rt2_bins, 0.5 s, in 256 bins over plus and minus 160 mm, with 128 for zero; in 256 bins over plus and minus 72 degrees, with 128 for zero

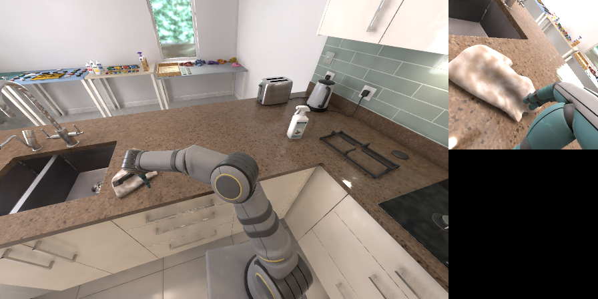R 454 410 102, -1 0 -100, 92 39 0, 81, tips 13 -11 103, 18 89 104, 3 90 105. Base. Head -9 43. Camera 22 148 619, 72 -12 -68, -16 -99 0

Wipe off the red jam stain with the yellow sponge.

0 127 128 128 128 128 128 0 128 128 128 128 128 128 128 128 128 74 96 101 128 128
